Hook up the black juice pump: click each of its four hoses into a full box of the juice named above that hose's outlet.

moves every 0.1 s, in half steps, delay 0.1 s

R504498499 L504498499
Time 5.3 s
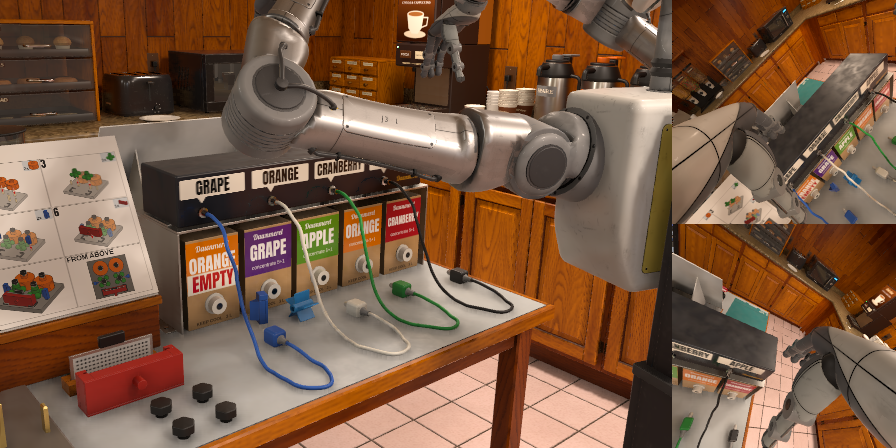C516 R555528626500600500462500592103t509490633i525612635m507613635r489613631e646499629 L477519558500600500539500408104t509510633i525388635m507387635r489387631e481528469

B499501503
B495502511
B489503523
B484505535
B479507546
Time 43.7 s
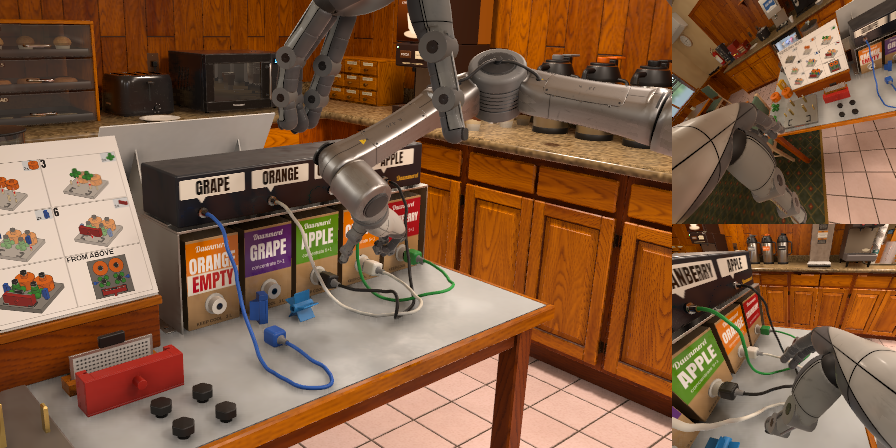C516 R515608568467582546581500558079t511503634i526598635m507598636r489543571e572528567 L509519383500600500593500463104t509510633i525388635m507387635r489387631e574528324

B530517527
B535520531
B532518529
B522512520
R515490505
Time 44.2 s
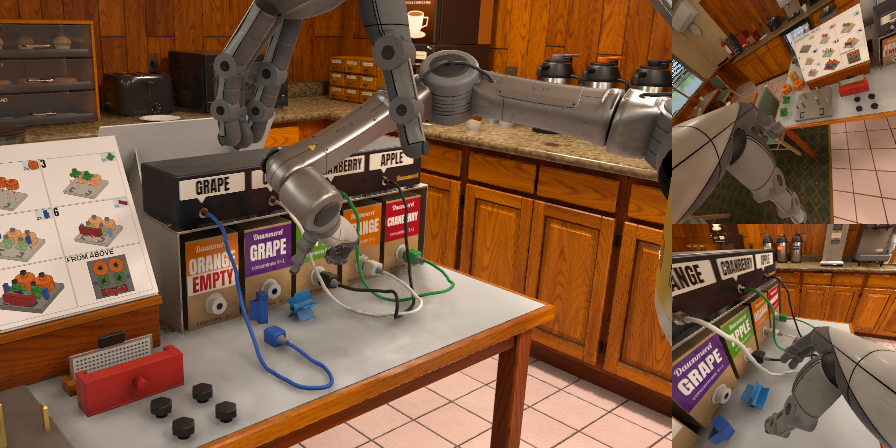C516 R489609553463582544576499565079t511503634i526598635m507598636r489543571e548529557 L499520368501600500596499471104t509510633i525388635m507387635r489387631e571528315

hold
hold
hold
hold
hold
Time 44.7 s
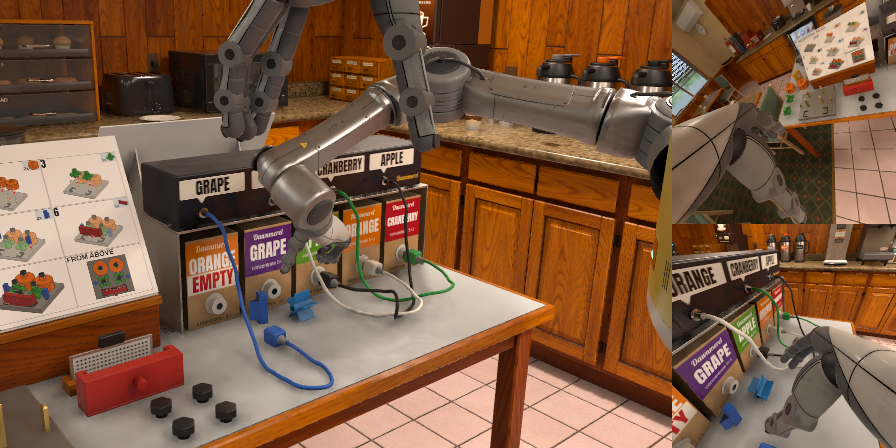C516 R487607551462582543575500566079t511503634i526598635m507598636r489543571e545528556 L500519367500600500596500472104t509510633i525388635m507387635r489387631e571528314

hold
hold
hold
hold
R490514502
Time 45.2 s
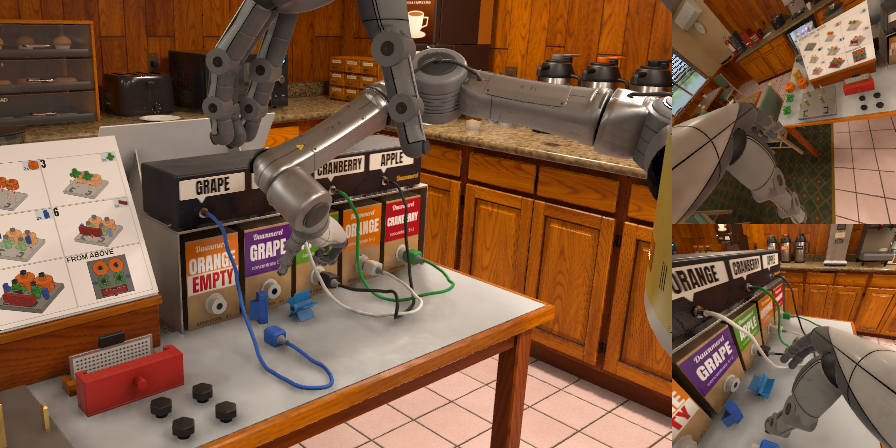C516 R487607551462582543575500566079t511503634i526598635m507598636r489543571e545528556 L500519366500600500596500472104t509510633i525388635m507387635r489387631e570528314

R477532507
R464554513
R456566514
R452572515500498502500
R457568516
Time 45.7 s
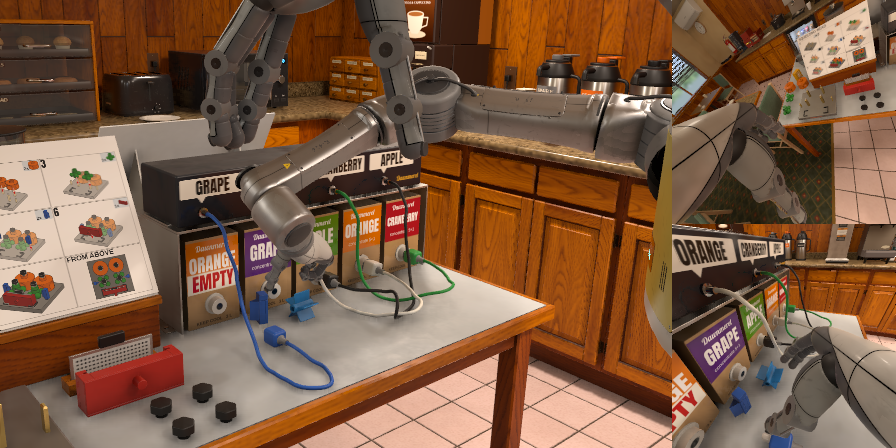C516 R478620553463582543575499566079t511503634i526598635m507598636r489543571e541541549 L499519366500600500596500472104t509510633i525388635m507387635r489387631e570528314

R469560518
R478554520
R484550520
R489546521
R496534519
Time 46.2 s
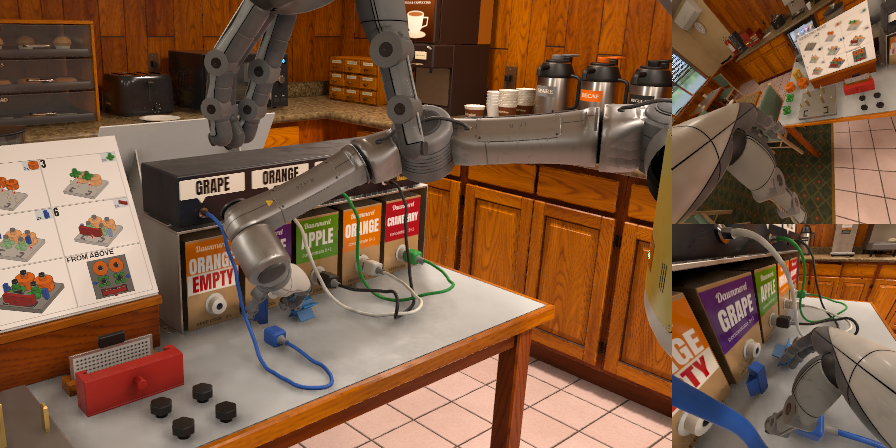C516 R471634557463582543575500566079t511503634i526598635m507598636r489543571e539552543 L499519366500600500596500472104t509510633i525388635m507387635r489387631e570528314

R507518519
R516506517
R521500518
R523498517
R523498519
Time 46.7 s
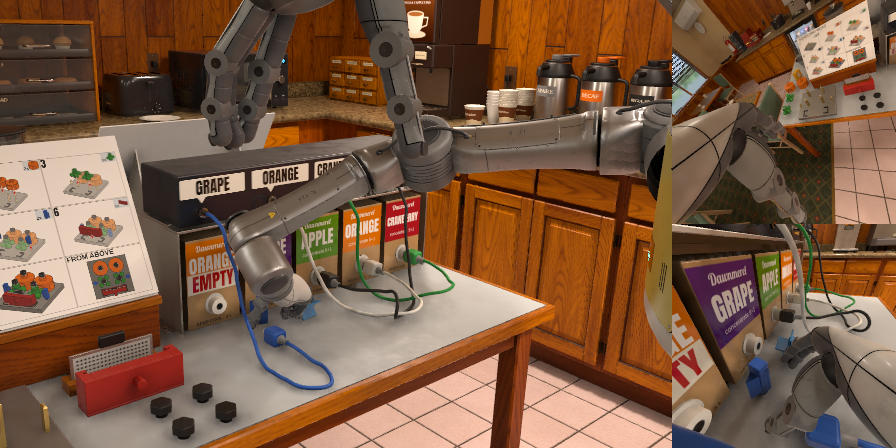C516 R472639562462582543575500567079t511503634i526598635m507598636r489543571e541554547 L499519366500600500596500472104t509510633i525388635m507387635r489387631e570528314

R521498518
R521498518
R520498516
R520498516
R513498511
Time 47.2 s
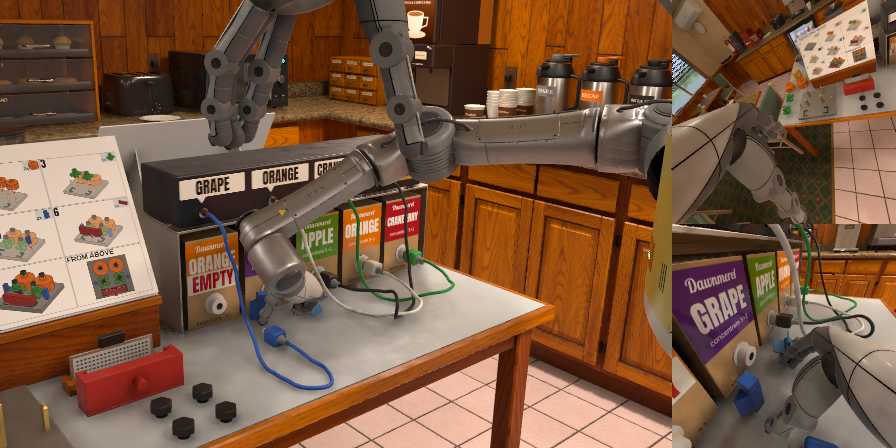C516 R477639566462582543575500567079t511503634i526598635m507598636r489543571e542552552 L499519366500600500596500472104t509510633i525388635m507387635r489387631e570528314

hold
hold
hold
R500482490t500501500i500497500m500498500
R499462478t501504500i500494500m500495500
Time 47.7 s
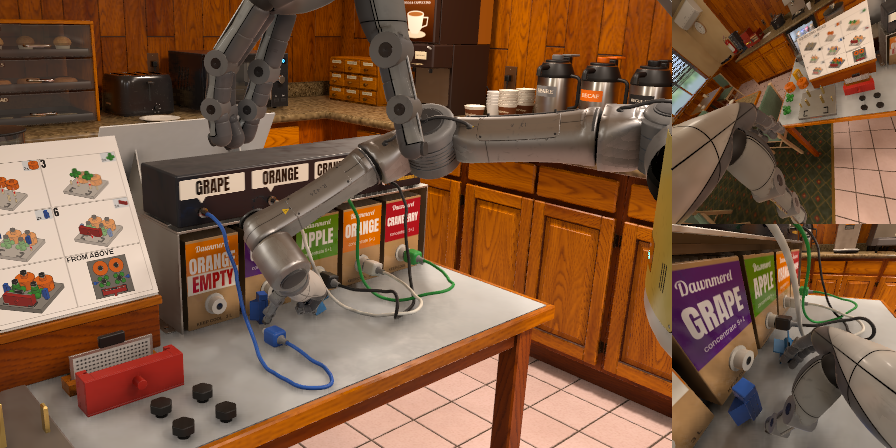C516 R478638567462582543575500566078t511504634i526598635m507598636r489543571e543551553 L499519366500600500596500472104t509510633i525388635m507387635r489387631e570528314

R501442461t501508500i500491500m500492500
R508436445t502510500i500490500m500490500
R511452434t502511500i500489500m500489500
R510476430500498500500t502510500i500495500m500495500
R508496428t500503500i500495500m500495500
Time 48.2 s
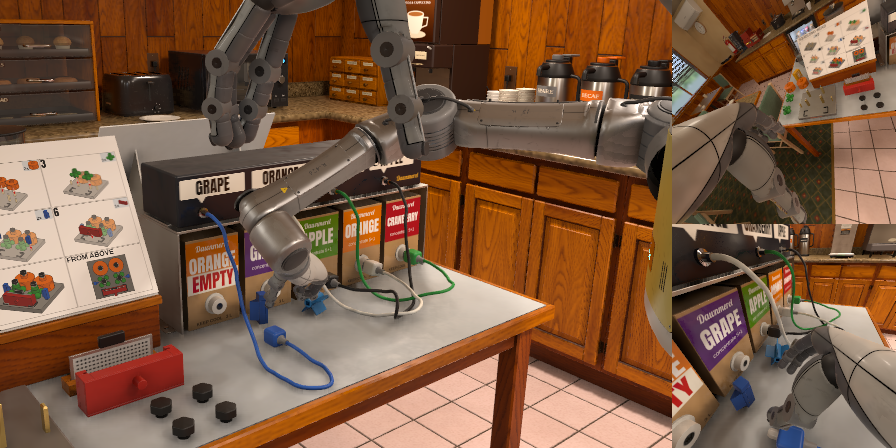C516 R479626552461582543574500567051t513517634i526584635m507585636r489543571e541542549 L500519366500600500596500472104t509510633i525388635m507387635r489387631e570528314

R506504429t500503500i500497500m500496500
R504506439500498500500t500499500i500499500m500499499
R504504454t500509499i500496500m500496499r500501499
R505502476t500501500i500499500m500499500r500501500
Rt500503500
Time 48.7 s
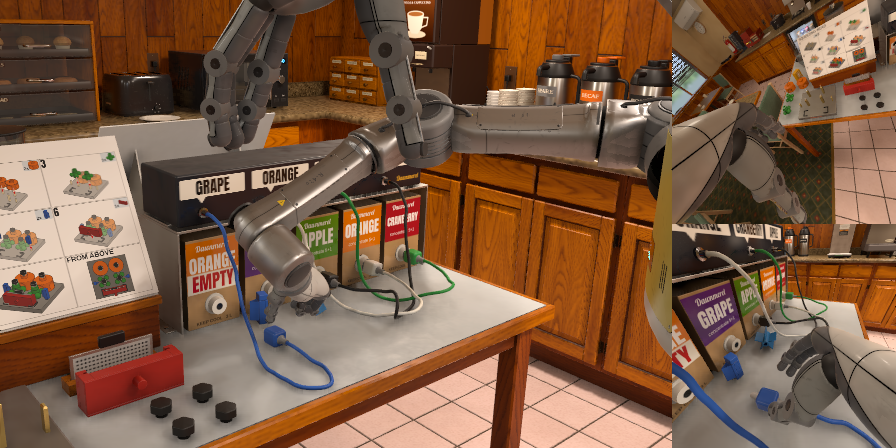C516 R480627538461582542573500568041t514523634i525580635m507580635r489544571e538544541 L499519366500600500596500472104t509510633i525388635m507387635r489387631e570528314

Rt500498500r500500501
hold
R501498504t500498500i500502500m500502500
R497496513495502505500t500498500
R490494529493504512500i500502500
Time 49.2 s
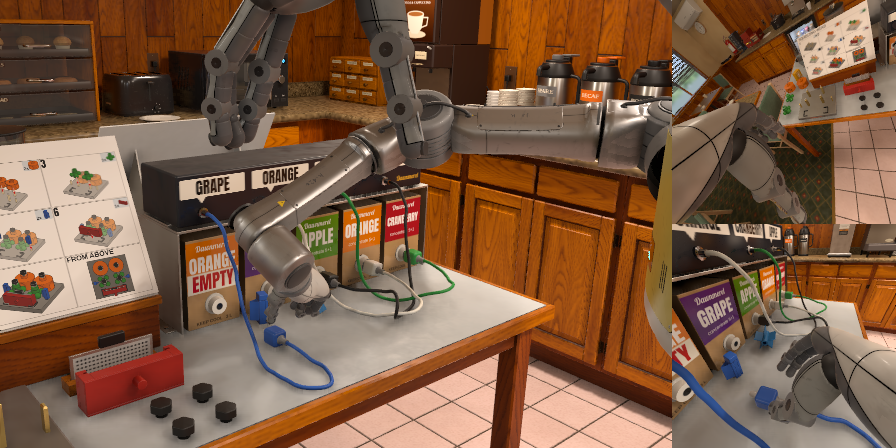C516 R479627539461582542573500568045t514521634i526581635m507582636r489544572e538544541 L499519366500600500596500472104t509510633i525388635m507387635r489387631e570528314

R485492551486504520500
R478490565484506526500
R476490571480508529500
R477492567482506529500
R480502554487504522500
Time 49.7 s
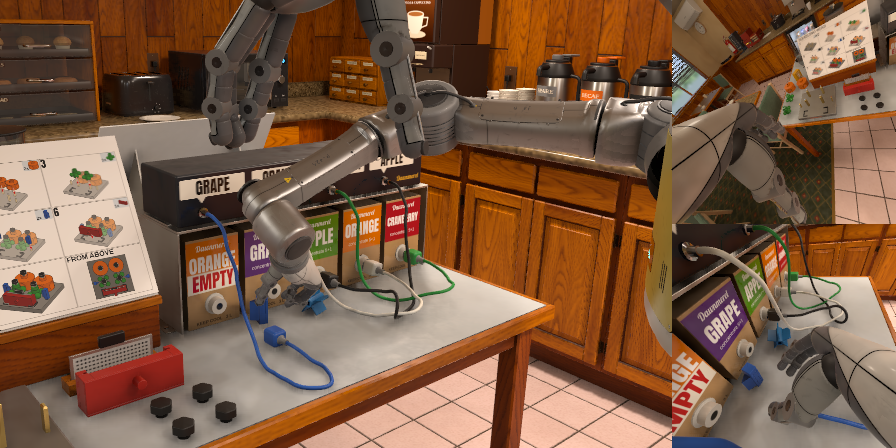C516 R472625554445577533574527561047t513519634i526583635m507583636r489544572e544541557 L499519366500600500596500472104t509510633i525388635m507387635r489387631e570528314

R485514542491502514500
R487528534
R488536529
R488540526
R489538523
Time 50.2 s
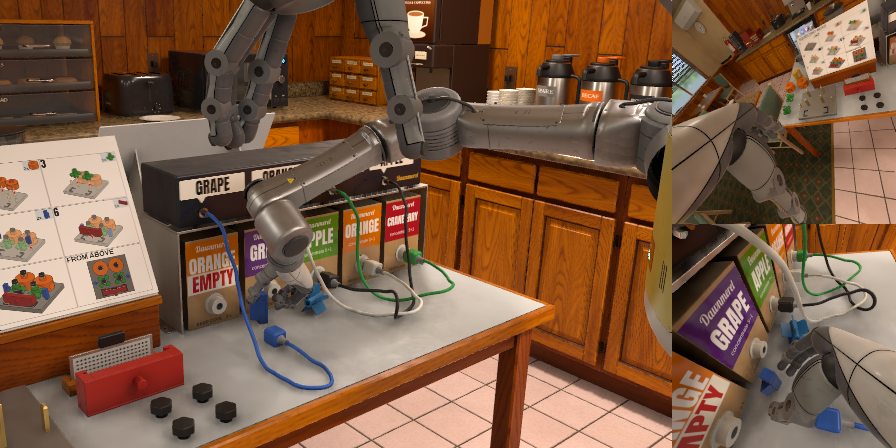C516 R468633563441574531573534559047t513519634i526583635m507583636r489544572e545547560 L499519366500600500596500472104t509510633i525388635m507387635r489387631e570528314

R490532519
R490522511
R490510502
R486500495
R486498491
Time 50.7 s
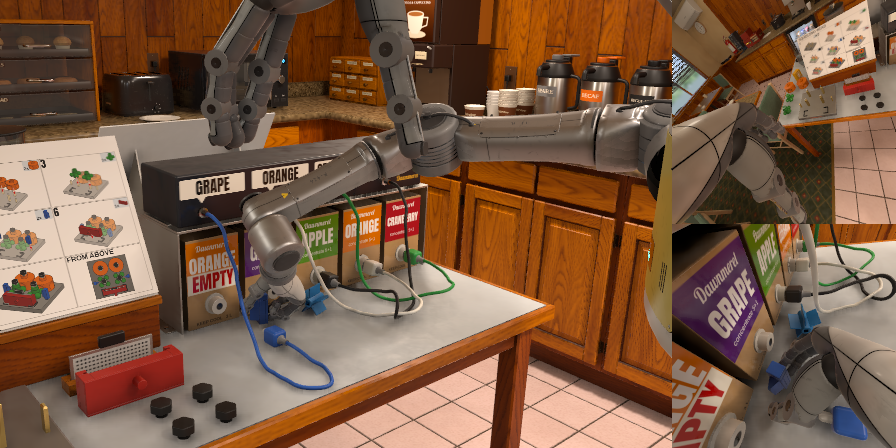C516 R464638565441574531573534560047t513519634i526583635m507583636r489544572e544552557 L499519366500600500596500472104t509510633i525388635m507387635r489387631e570528314

R486498491
R486498493
R488498493
R493498497
hold
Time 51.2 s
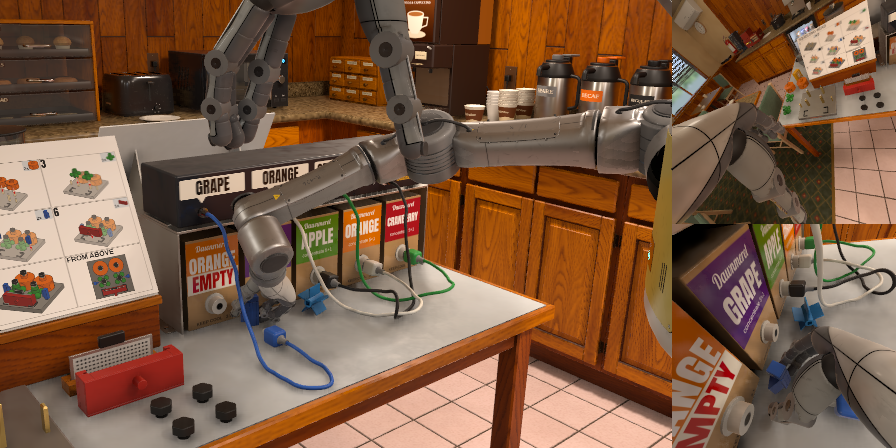C516 R460638563441574531573534559047t513519634i526583635m507583636r489544572e543554552 L499519366500600500596500472104t509510633i525388635m507387635r489387631e570528314

hold
hold
R512492499
R519482495499502502500
R522464487
R523450476500500500500t500501500i500498500m500498500
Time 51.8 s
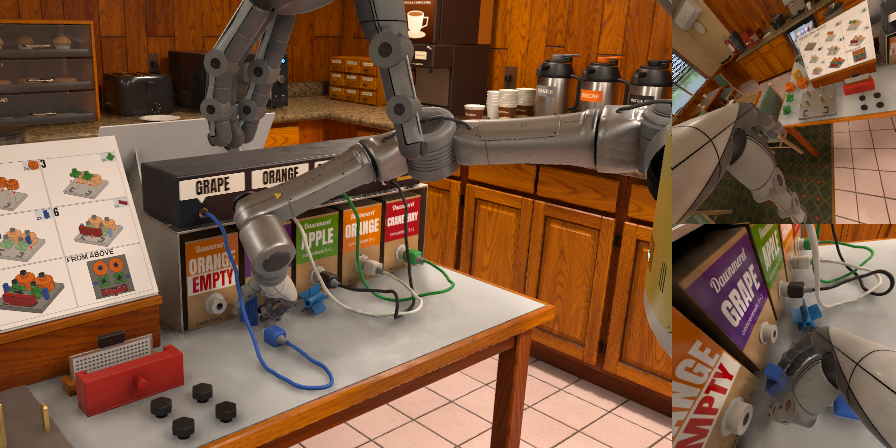C516 R462636562440574531573535559047t513519634i526583635m507583636r489544572e543550555 L499519366500600500596500472104t509510633i525388635m507387635r489387631e570528314

R530444460503498495500t500503500r500500499
R537446448505498488500t501509499i500496500m500496499r500500497
R543468438511498479500t500501500i500499500m500499500r500499500
R546492434518496471500r500500501
R546506434519496469500
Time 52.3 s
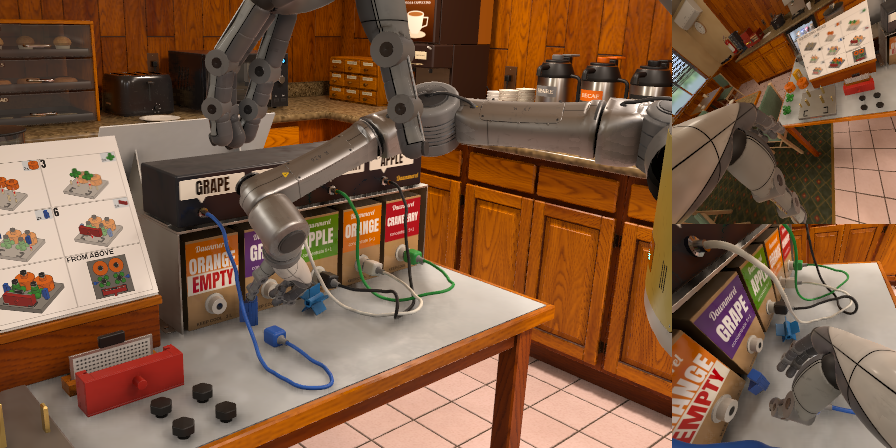C516 R471625549447578534574524562039t514524634i526580635m507580635r489543570e541542551 L500519366500600500596500472104t509510633i525388635m507387635r489387631e570528314

R543508440518496471500
R537506454513496478500
R526504471509498486500
R515502486504500491500
hold
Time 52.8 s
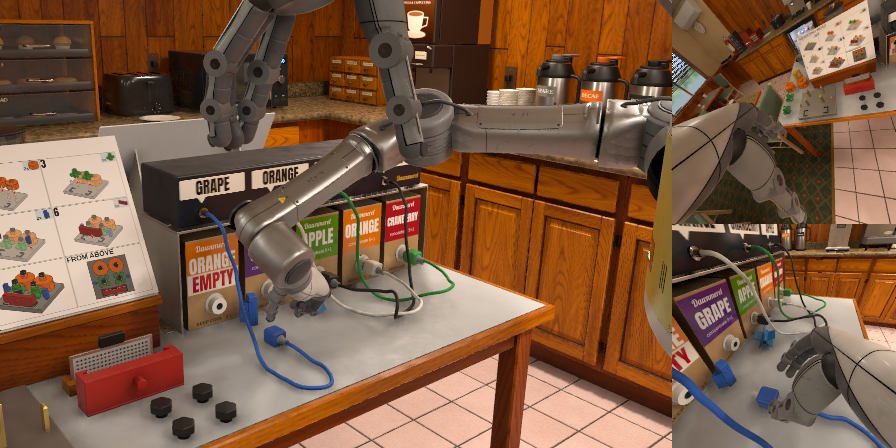C516 R480627538461582542575501567042t514522634i526580635m507580635r489544572e538545541 L499519366500600500596500472104t509510633i525388635m507387635r489387631e570528314

hold
hold
R496508509
R488520517
R483530523502498500500
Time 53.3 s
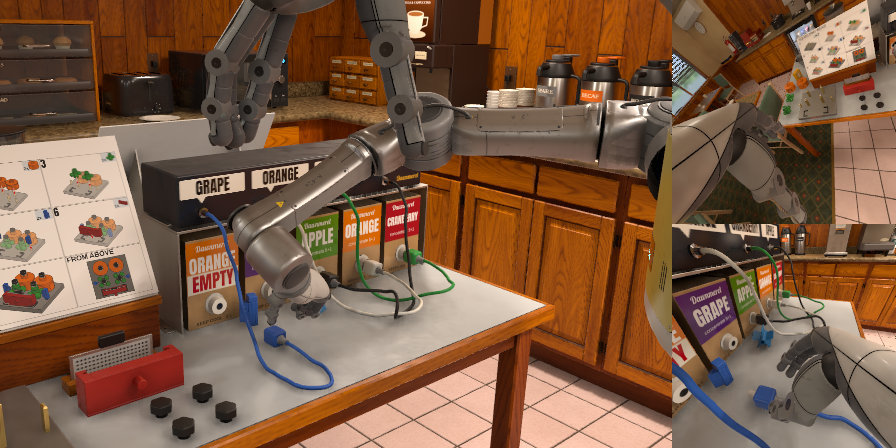C516 R479628539462582542575500566042t514522634i526580635m507580635r489544572e538545541 L499519366500600500596500472104t509510633i525388635m507387635r489387631e570528314

R481534523
R486534520
R493532514t500501500i500499500m500498500
R496528509t501504500i500495500m500495500
R499524506m500495500
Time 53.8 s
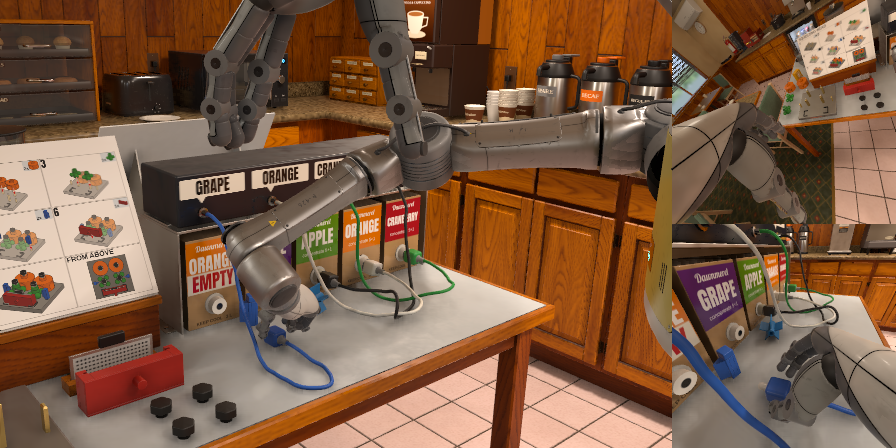C516 R475638543462582543574499567040t514523634i526579635m507578635r489544572e538554537 L499519366500600500596500472104t509510633i525388635m507387635r489387631e570528314

R501514504t501504500i500495500m500495500
Rt500503500i500495500m500495500
R502498501t500503500i500495500m500495500
Rt500503500i500495500m500495500
Rt501503500i500495500m500494500
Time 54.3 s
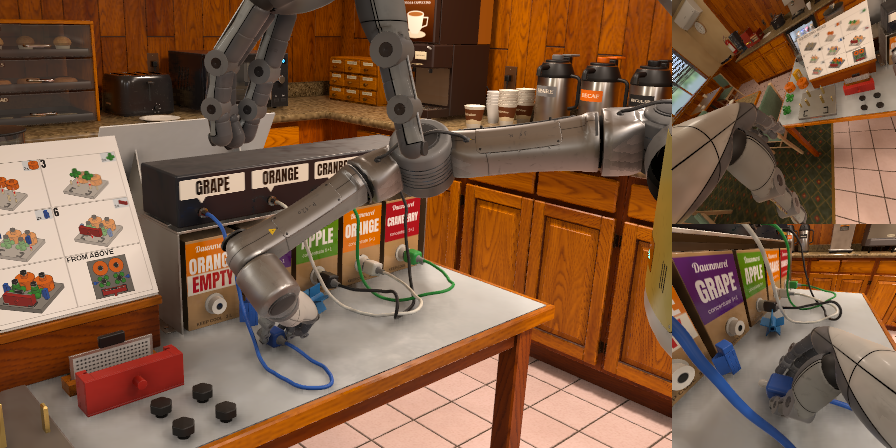C516 R475640544462582543574500567028t515527634i526572635m507572636r489544572e538556537 L499519366500600500596500472104t509510633i525388635m507387635r489387631e570528314

Rt499500500i500499500m500499499
Rt501517496i499493498m500492497r500500498
R502494501t503533489i498486495m499486493r500500497
R502478501t505542483i497481493m499481491r500500497
R505458505t504539483r500500497
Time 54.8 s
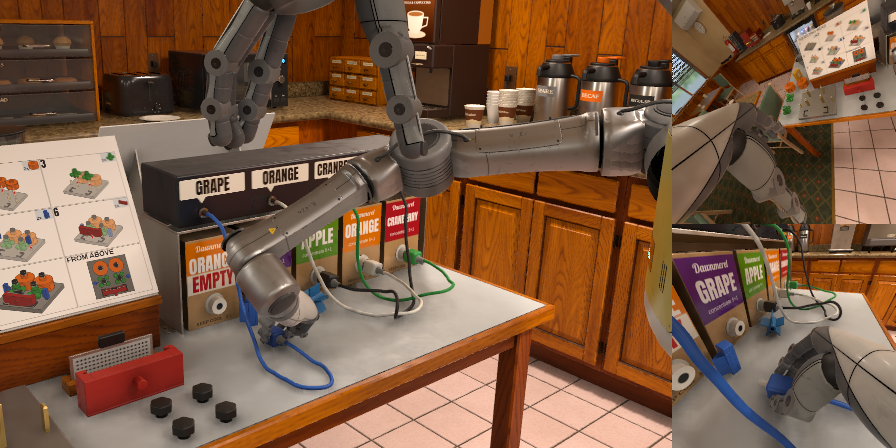C516 R475640544462582543574500567024t515529634i526569635m507570635r489544569e538556537 L499519366500600500596500472104t509510633i525388635m507387635r489387631e570528314

R514446523505502495500t505540482i497479492m499479490r500500497
R526450547510502489500t505540483i497478492r500500497
R535468570515504484500t504539483r500501497
R538488583516506482500t504540482r500501497
R528504582512504483500t505540482i497479492r500501497
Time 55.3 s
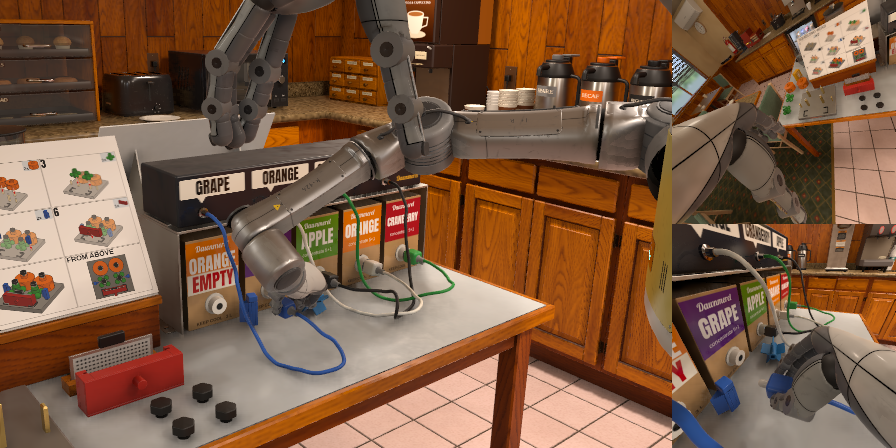C516 R480629555469581550575489565023t515530634i525569635m507569635r489544565e539548544 L499519366500600500596500472104t509510633i525388635m507387635r489387631e570528314

R512510569509502488500t505540482r500501497
R498514552t504540482r500501497
R489512533t504540482r500501498
R492506516t504540482r500501499
R499502506t504540482
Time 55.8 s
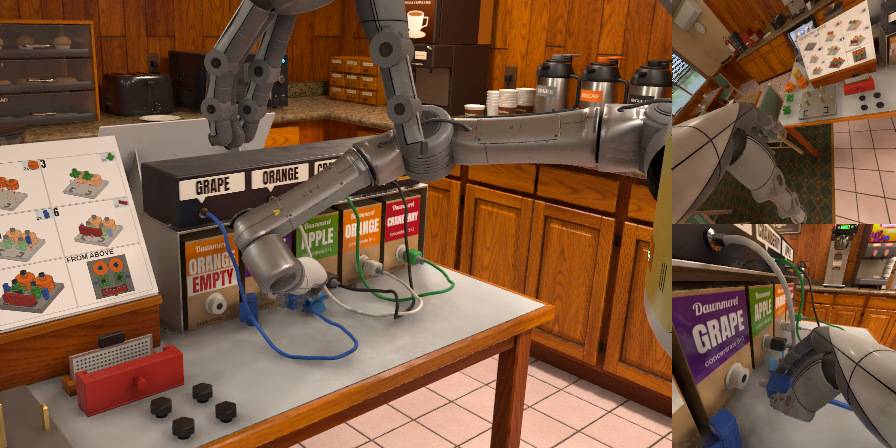C516 R481633569476580555575479563023t515530634i525569635m507570635r489546560e540552546 L499519366500600500596500472104t509510633i525388635m507387635r489387631e570528314

Rt504540482
Rt504540482
Rt504540482
R499498504t504540482
R491498514498504500500t504540482
R485498522t504540482
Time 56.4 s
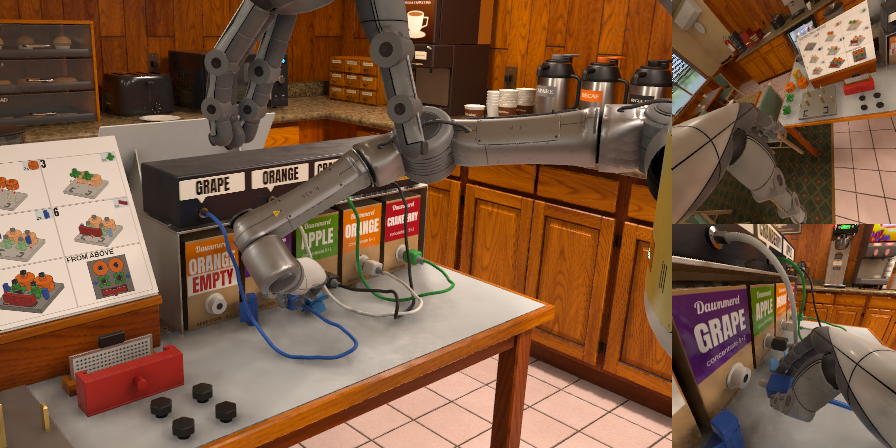C516 R480633569476580555575480563023t515530634i525569635m507570635r489547560e540552546 L499519366500600500596500472104t509510633i525388635m507387635r489387631e570528314

R485498522t504540482
R488496519500500500500t504540482
R492496516t504540482
R492498516500500500500t504540482
R492498516t504540482
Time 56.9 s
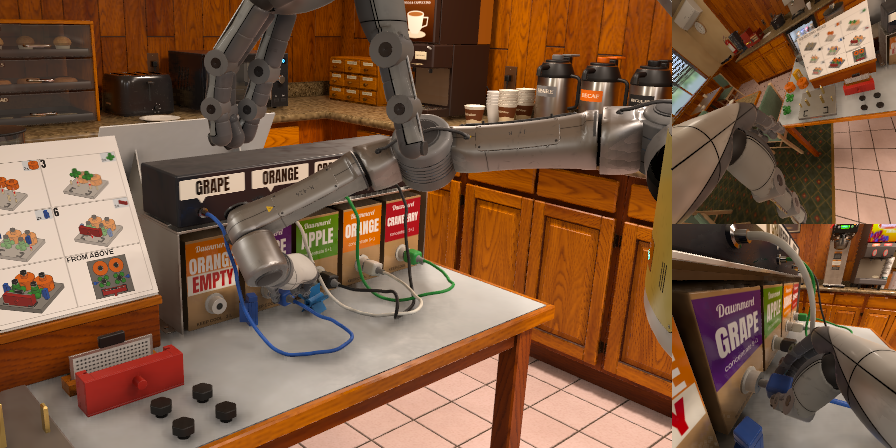C516 R476633574477581554576480562023t515530634i525569635m507570635r489547560e540556544 L499519366500600500596500472104t509510633i525388635m507387635r489387631e570528314

R490498517t504540483
R488500519t504540483
R487498522t504540483
R483498525t505540482
R484500526t505540482
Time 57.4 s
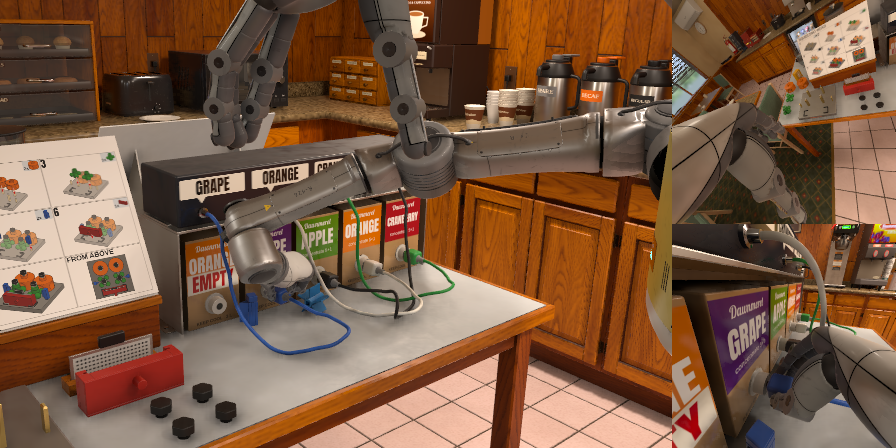C516 R474632577478581554576480562023t515530634i525569635m507569635r489547560e540559541 L500519366500600500596500472104t509510633i525388635m507387635r489387631e571528314

R489500521t505540482
Rt505540482
Rt505540482
Rt505540482
R492498516t503527491i499486496m499486495
R500498508t500507499i500496499m500496499
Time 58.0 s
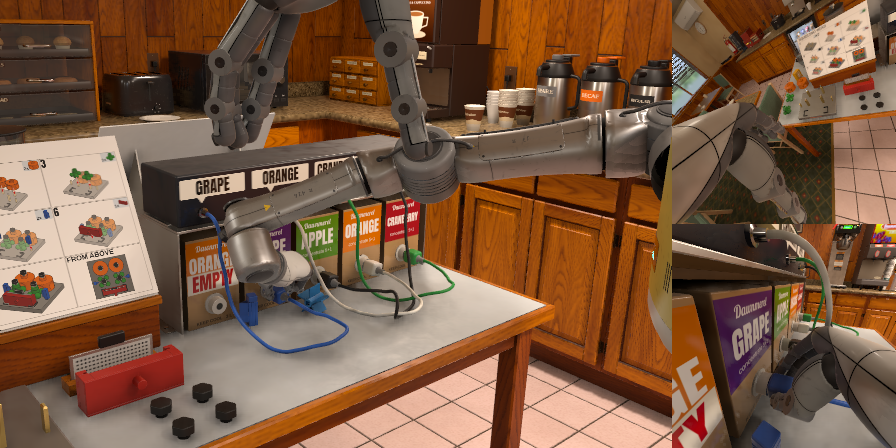C516 R473633577478581554576480562023t515530634i525570635m507570635r489547560e540559540 L500519366500600500596500472104t509510633i525388635m507387635r489387631e571527314

R506498501t500499500i500501500m501500500
R506498499m500501500
R506498499t500500499i500501500
Ri500501500m500501500
Rt500497500i500503500m500503500
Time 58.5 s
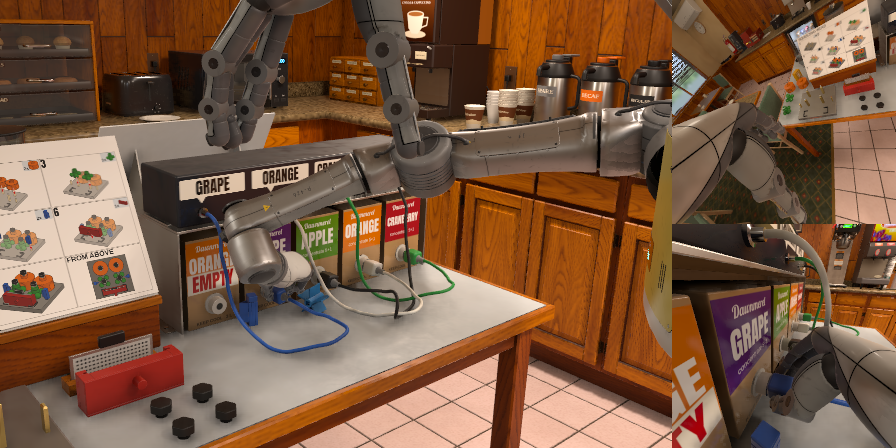C516 R474633577477581554576480562028t515527634i525572636m507572636r489547560e540557543 L499519367500600500596500472104t509510633i525388635m507387635r489387631e570528314

Rt499494500i500507500m500507499r500498504
Rt499494500r500499506
Rt499497500i501504500m500504500r500499506
R504498501r500499506
Rr500499505
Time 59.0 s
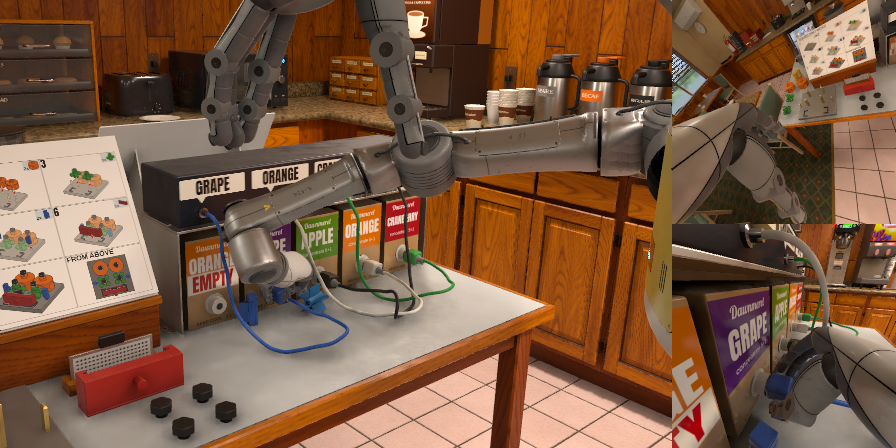C516 R474633577477581554576480562040t514522634i525579636m507578635r489545566e540557543 L499519366500600500596500472104t509510633i525388635m507387635r489387631e570528314

Rt500501500r500499504
hold
R504498501
R507488496
R511472487t500499501i500501500m500501500
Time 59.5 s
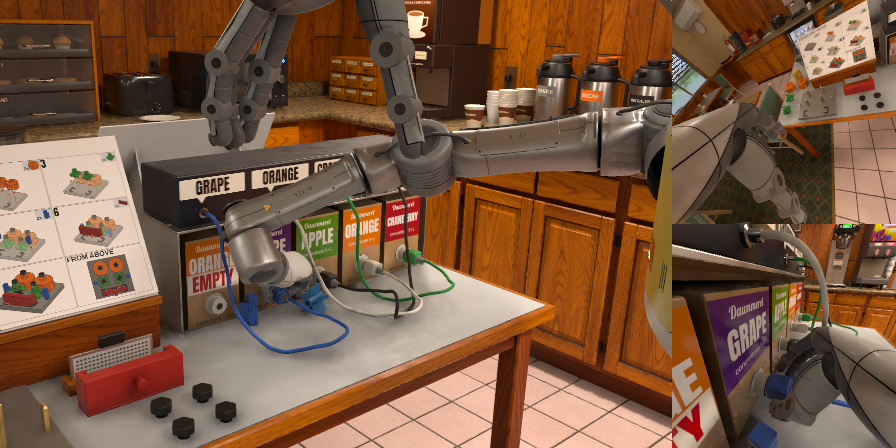C516 R474632576477581554576480562040t514523634i526579636m507579635r489544571e540556543 L499519366500600500596500472104t509510633i525388635m507387635r489387631e570528314

R517452475t500498500i500502500m500502500
R524436463
R532428453t500499500
R540426443
R543428438e501428496
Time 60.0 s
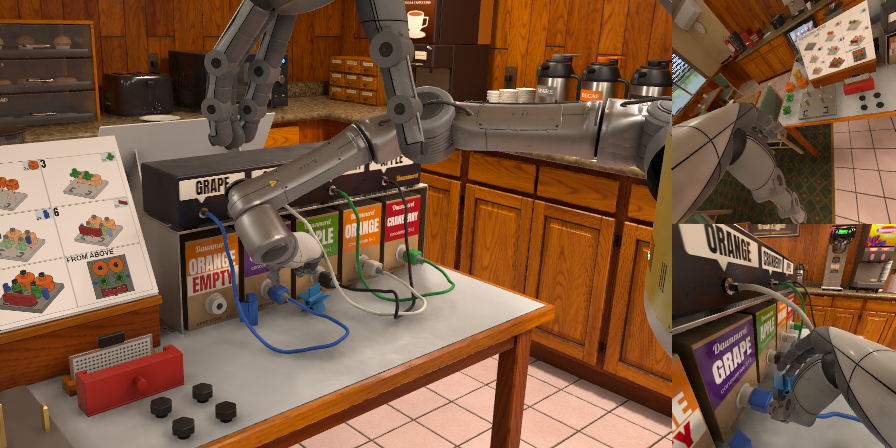C516 R481617566476580554576480562044t514521634i526581636m507581635r489544571e541540549 L499519366500600500596500472104t509510633i525388635m507387635r489387631e570528314

R545430438e499420480
R544434442e500424473
R541440447e501432469
R533452457e502450475
R524466470e500472482
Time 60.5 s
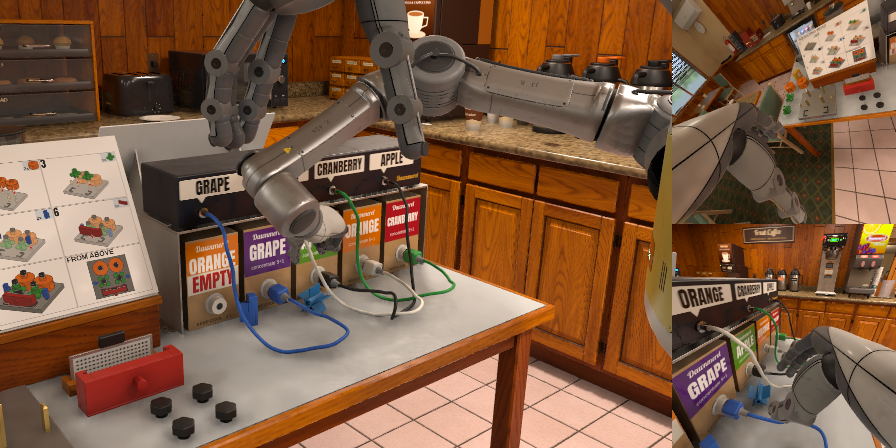C516 R490602553476580555576480562044t514521634i526581636m507581635r489544571e542523545 L499519366500600500596500472104t509510633i525388635m507387635r489387631e570528314

R515480484
R507492496500502498500
hold
hold
hold
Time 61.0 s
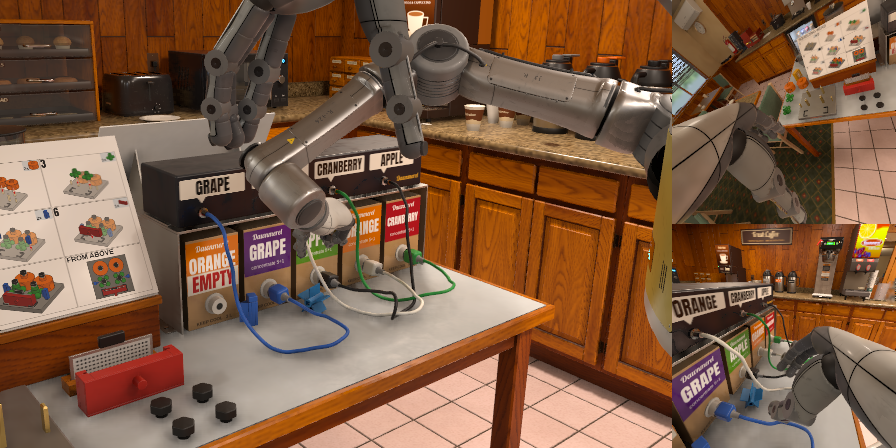C516 R492599550478581555576479562044t514521634i526581636m507581635r489544571e542518544 L499519366500600500596500472104t509510633i525388635m507387635r489387631e570528314

hold
hold
hold
R500498502
hold
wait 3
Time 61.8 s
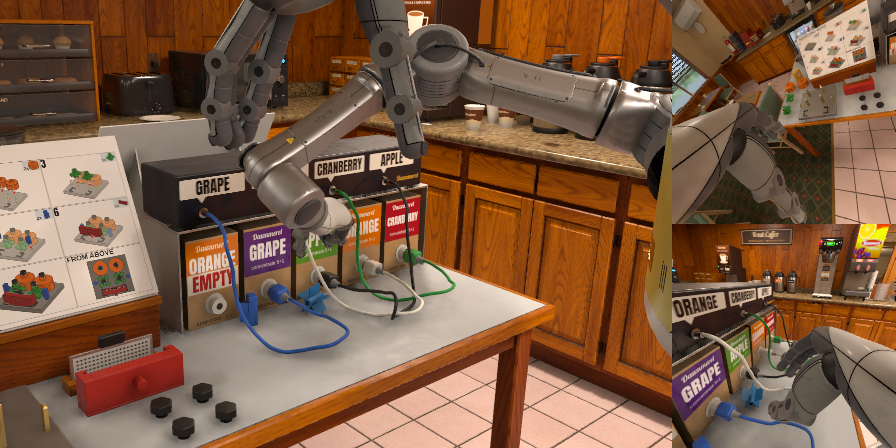C516 R492599550478581555576479562044t514521634i526581636m507581635r489544571e542518544 L499519366500600500596500472104t509510633i525388635m507387635r489387631e570528314

hold
hold
hold
hold
hold
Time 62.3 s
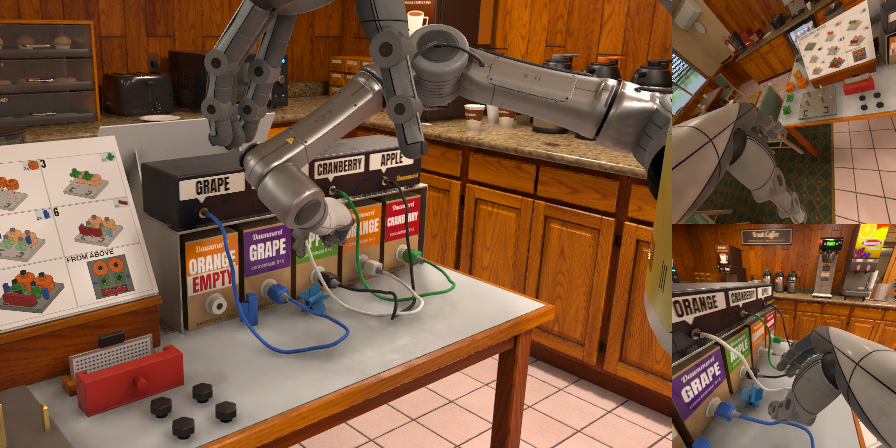C516 R492599550478581555576479562044t514521634i526581636m507581635r489544571e542518544 L499519366500600500596500472104t509510633i525388635m507387635r489387631e570528314

done
